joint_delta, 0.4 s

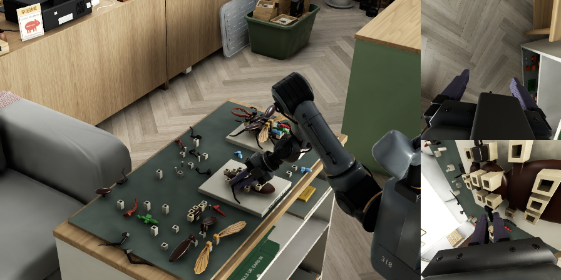R joints 157 32 76 135 70 -12 51, 157 -654 918, 59 -45 -67, -34 61 -71, 15. L joints 23 -10 -37 90 13 -115 26, 462 -37 707, 0 0 -100, 0 -100 0, 94. Torso joints 245. Base. Camera 1135 634 2110, -47 -70 -54, -84 55 2

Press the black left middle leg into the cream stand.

R504492483509509513493497 B500500500
